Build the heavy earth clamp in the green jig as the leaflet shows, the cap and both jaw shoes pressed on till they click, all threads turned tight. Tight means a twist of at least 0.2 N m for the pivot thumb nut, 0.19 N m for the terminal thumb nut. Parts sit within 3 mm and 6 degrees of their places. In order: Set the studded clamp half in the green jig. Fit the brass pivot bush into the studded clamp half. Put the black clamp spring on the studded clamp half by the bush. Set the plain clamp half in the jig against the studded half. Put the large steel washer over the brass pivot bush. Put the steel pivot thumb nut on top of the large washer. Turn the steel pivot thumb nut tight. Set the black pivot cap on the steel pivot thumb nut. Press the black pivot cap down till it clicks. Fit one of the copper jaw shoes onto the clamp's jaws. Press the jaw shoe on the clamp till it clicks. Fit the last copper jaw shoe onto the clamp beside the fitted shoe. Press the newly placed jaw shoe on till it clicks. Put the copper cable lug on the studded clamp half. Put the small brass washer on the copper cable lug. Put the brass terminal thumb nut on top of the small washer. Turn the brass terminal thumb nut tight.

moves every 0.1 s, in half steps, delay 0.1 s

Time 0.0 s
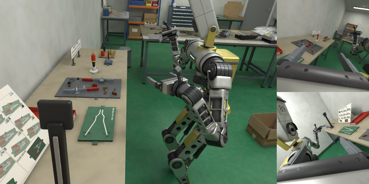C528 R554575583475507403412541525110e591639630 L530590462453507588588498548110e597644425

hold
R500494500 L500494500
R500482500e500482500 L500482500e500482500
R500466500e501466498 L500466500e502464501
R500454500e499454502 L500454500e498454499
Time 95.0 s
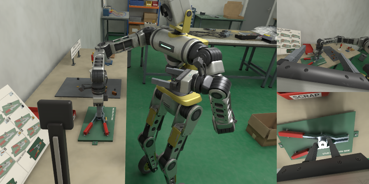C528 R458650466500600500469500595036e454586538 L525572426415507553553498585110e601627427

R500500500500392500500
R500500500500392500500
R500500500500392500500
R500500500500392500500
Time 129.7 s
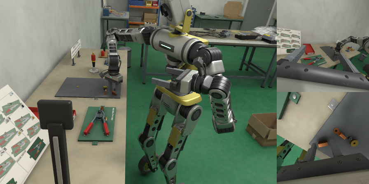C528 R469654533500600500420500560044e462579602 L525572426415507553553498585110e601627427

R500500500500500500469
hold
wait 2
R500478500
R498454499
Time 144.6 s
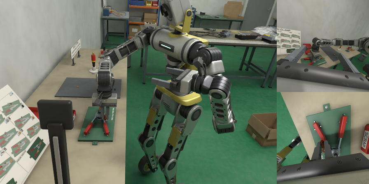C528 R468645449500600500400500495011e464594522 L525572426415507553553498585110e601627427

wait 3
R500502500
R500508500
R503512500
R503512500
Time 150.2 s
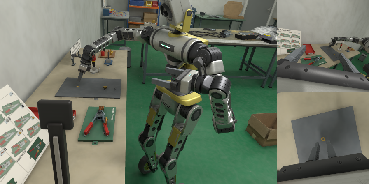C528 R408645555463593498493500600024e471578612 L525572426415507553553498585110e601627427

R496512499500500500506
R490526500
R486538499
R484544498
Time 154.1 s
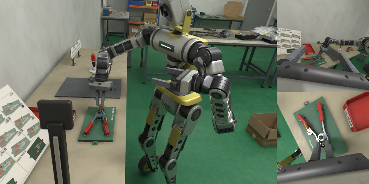C528 R460640468497594467401502515016e456600558 L525572426415507553553498585110e601627427

R538512443493474502500
R523518467496484502500
R508520486497494500500
R502512497
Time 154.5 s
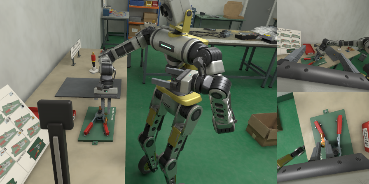C528 R468643455502593463400500494016e458602547 L525572426415507553553498585110e601627427

hold
hold
hold
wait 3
R500504500
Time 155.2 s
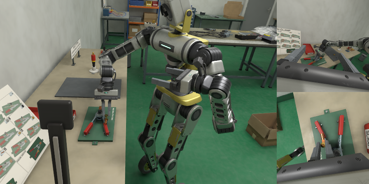C528 R469644455502593463400500495016e458602547 L525572426415507553553498585110e601627427

R498508499
R498510499
R498512499
R500512500
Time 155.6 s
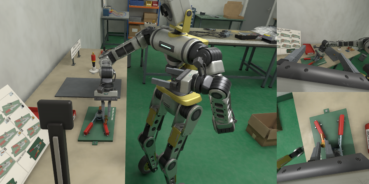C528 R468646455502593463400500495016e458603547 L525572426415507553553498585110e601627427

R500510500
R500510500
R500512500
R500512500
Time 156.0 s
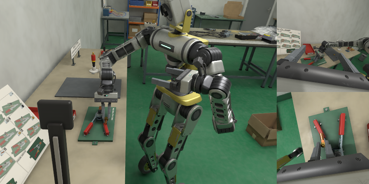C528 R468649455502593463400500495016e459604547 L525572426415507553553498585110e601627427

R500510500
R500508500
hold
hold
R500504500503500500512
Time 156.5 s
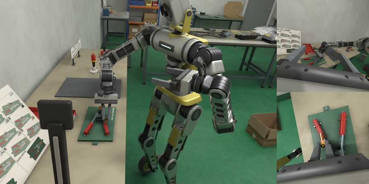C528 R468650455502593462400500494016e459604547 L525572426415507553553498585110e601627427

hold
R500502500500500500500
hold
hold
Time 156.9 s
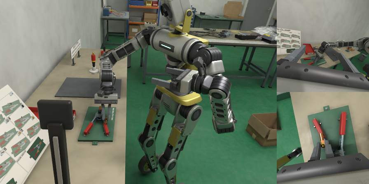C528 R468650455502593463400500494016e459604547 L525572426415507553553498585110e601627427

hold
hold
hold
R500496500
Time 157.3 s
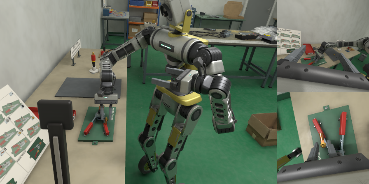C528 R468651455502593463400500494028e459605547 L525572426415507553553498585110e601627427

R500478503
R500458507
R498438516
R496432529503500502500
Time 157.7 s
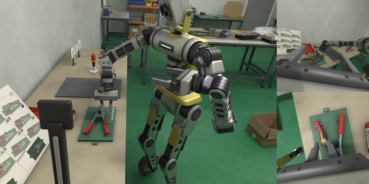C528 R468642457502593463400500495028e457601548 L525572426415507553553498585110e601627427

R494450551506500502500
R492476574509500504500
R486498598510500507500
R484510614511502508500
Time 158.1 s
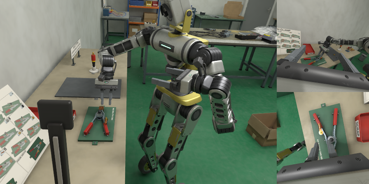C528 R466635469499594467400497495028e455598555 L525572426415507553553498585110e601627427

R483516622514502508500
R484518624514500508500
R486516622514500508500
R484516621514502508500
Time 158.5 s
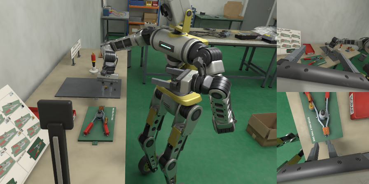C528 R462639499491597477401490495028e456593583 L525572426415507553553498585110e601627427

R483516622514502508500
R483516622514500508500
R484514621514500508500
R485514619514502508500
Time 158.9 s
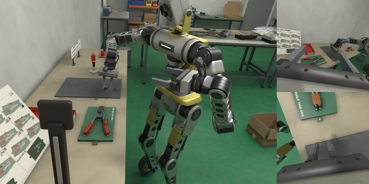C528 R458642526485598487402484494028e465583605 L525572426415507553553498585110e601627427

R487514610514502508500
R486512598512500507500
R488508579508500506500
R491506561506502505500
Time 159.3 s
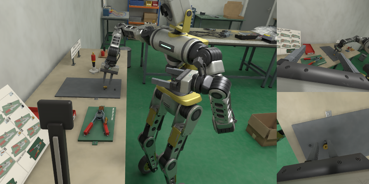C528 R456644546479598495402479493028e474573616 L525572426415507553553498585110e601627427

R495506544505502504500
R497504528503500502500
hold
hold
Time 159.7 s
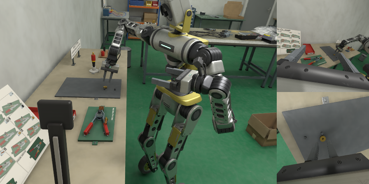C528 R455645554477597498403477493028e480566621 L525572426415507553553498585110e601627427

hold
hold
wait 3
R497504500499506494510
R494510501500514487500
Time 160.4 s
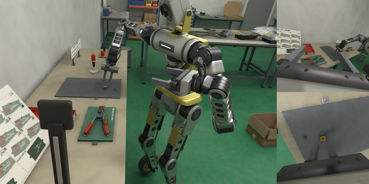C528 R455645554478597498403477494028e480565621 L525572426415507553553498585110e601627427

R493518500499522482500
R493524500498526476500
R490526500498526476500
R492526501500522480500
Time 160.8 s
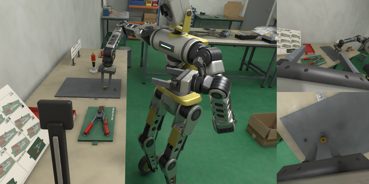C528 R453650554493600499401493511038e477569619 L525572426415507553553498585110e601627427

R496526499501514488500
R500526500
R502520501
R500512500500500500500
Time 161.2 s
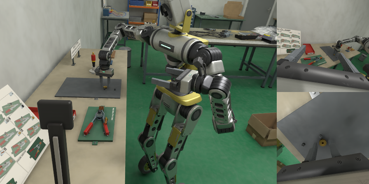C528 R452656554500600500402500519038e475573617 L525572426415507553553498585110e601627427

hold
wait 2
R500500500500500500462
hold
hold
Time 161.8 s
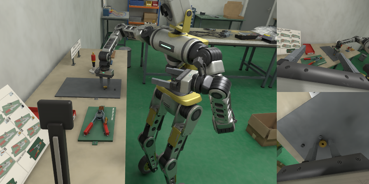C528 R452656554500600500402500519025e474573617 L525572426415507553553498585110e601627427

hold
hold
hold
R500478500501500506500
R500454500499498512500
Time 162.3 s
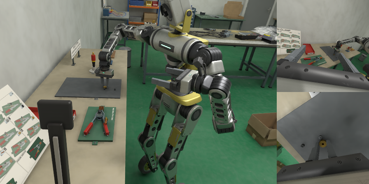C528 R452655554499600500402499519024e475573617 L525572426415507553553498585110e601627427

R503434492498492519500
R504424481498484523500
R507440460499466522500
R510464437501446518500
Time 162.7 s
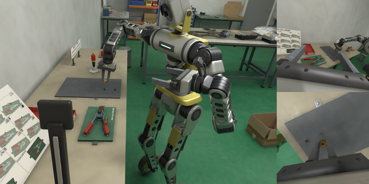C528 R453640549483599497402483505024e477568619 L525572426415507553553498585110e601627427

R513486420504430515500
R514498408505422514500e448552446
R515502404508418513500
R514500405509418512500
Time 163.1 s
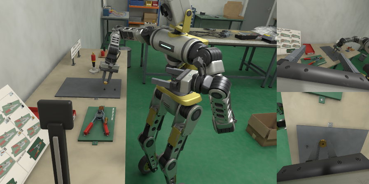C528 R456639530476596489417474451024e467579608 L525572426415507553553498585110e601627427

R516502406510418510500
R514502405510418510500
R517502405510418510500
R515500404512418511500
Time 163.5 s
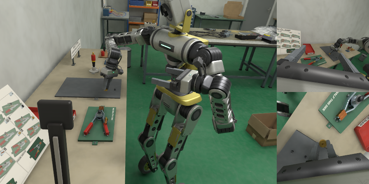C528 R460639509477596482464475410024e458588590 L525572426415507553553498585110e601627427

R514500405513418510500
R514500405516420509500
R514500405518420506500
R514500405520418503500
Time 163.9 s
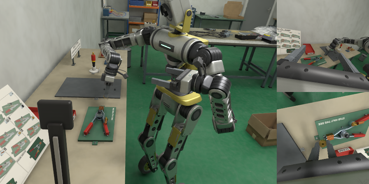C528 R463639488482597482525486404024e452590567 L525572426415507553553498585110e601627427

R514500405522418501500
R514500405521420498500
R513500412521426496500
R511502423518432493500
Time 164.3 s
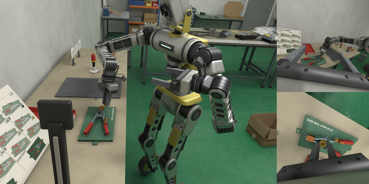C528 R466639470491599490570499429024e452588549 L525572426415507553553498585110e601627427

R508508436513442492500
R507514450510456493500
R504518471508474496500
R501518488505488496500
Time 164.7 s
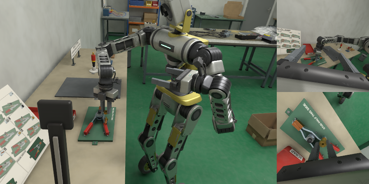C528 R468642457499600499592500462024e457585529 L525572426415507553553498585110e601627427

R500512497
hold
hold
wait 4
R500502500502500501500
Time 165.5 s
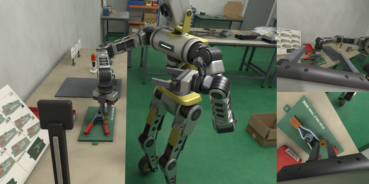C528 R468644457500600500593500463024e458586528 L525572426415507553553498585110e601627427

R500504500
R501508498500498500500
R501510498
R500512500
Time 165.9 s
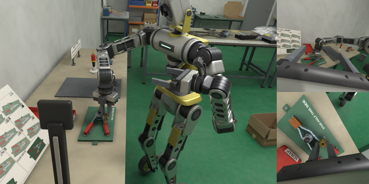C528 R468645456500600500593500464024e458586528 L525572426415507553553498585110e601627427

R500512500
R500510500
R500510500
hold
